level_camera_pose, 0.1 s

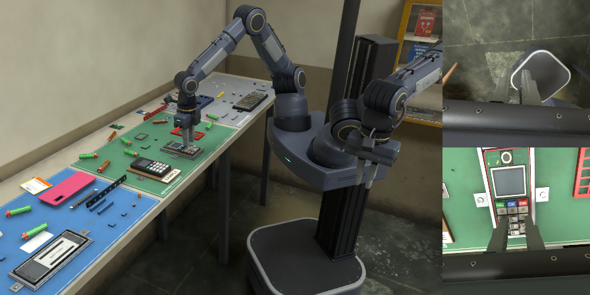R -116 633 1176, 0 100 0, 46 0 89, 23. L 359 512 744, 0 100 0, -80 0 60, 15. Base. Camera 1535, 0 49 87, 100 -1 0
R471658544500600500546500589023 L590628436500600500420500560015 B500500500

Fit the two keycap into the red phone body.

R472654556500600500551500586023
